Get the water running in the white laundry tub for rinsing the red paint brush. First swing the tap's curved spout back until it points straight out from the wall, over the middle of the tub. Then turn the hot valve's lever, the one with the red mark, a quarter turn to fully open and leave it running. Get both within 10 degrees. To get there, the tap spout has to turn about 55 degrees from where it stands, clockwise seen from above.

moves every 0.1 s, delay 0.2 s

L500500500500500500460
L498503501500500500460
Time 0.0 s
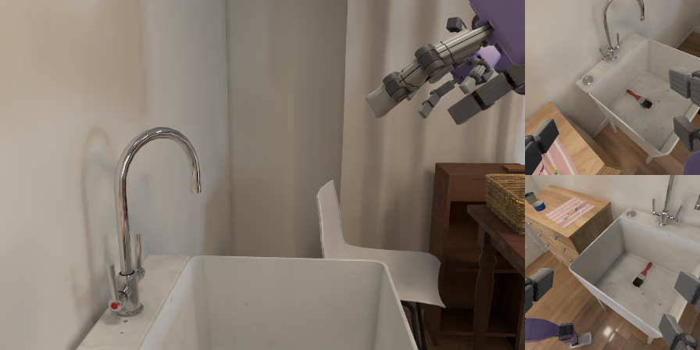C514 R588527503438560450461531586128e691544537 L536515375444562554569500572128e590545296

L494508502500500500460
L489516504501499499500
L484522506502498498460
L478529510504496497473
L472535515506493495500
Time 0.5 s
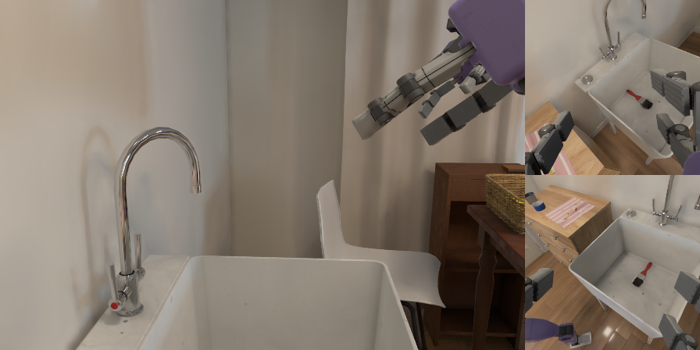C514 R588527503438560450461531586128e690544537 L531521377444562554568497573081e590549298

L469537520507491493500
L468536524508489492500
L468533529508489492500
L468529534508489492500
L469525538508489492500
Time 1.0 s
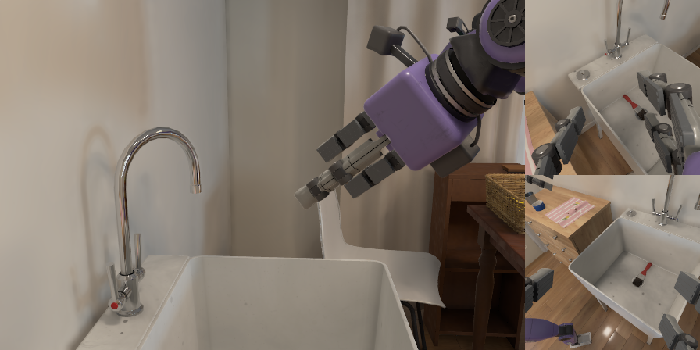C514 R588527503438560450461531586128e691544537 L514540389443563553554479582072e585557303

L470521541507489493500
L472517544507490493500
L474512547507490492500
L475508549507489492500
L476504550506489492500
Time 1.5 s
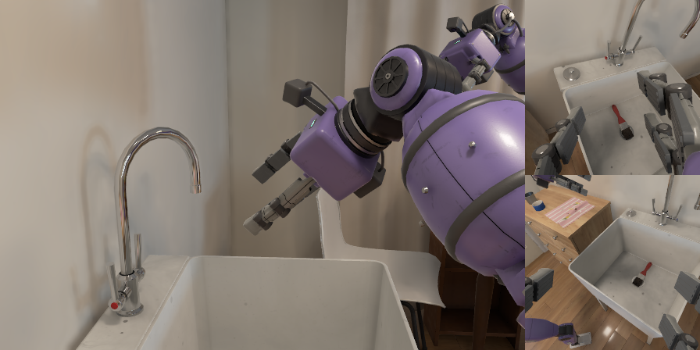C514 R588527503438560450461531586128e691544537 L497552414442565550530459586072e564555314

L478501551506489492500
L479498551505489492500
L480495551505489492500
L481492552504489493500e463473547
L482490549504489493500e468475550
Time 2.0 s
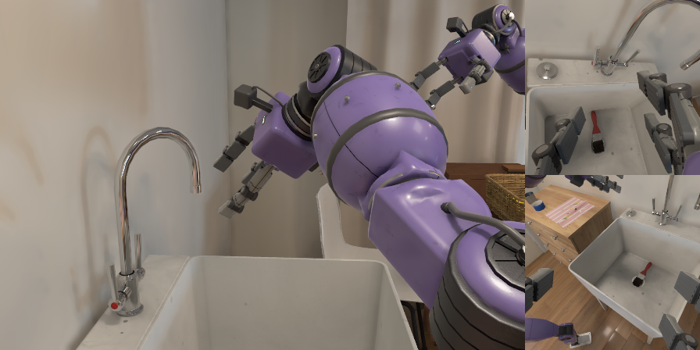C514 R588527503438560450461531586128e690544537 L486552439443569545507450586072e539543336

L482488545503489493500
L484487545503490493500
L484484548503489493500e482495563
L484482550503488494500e486492567
L484479550504489494500e491492568
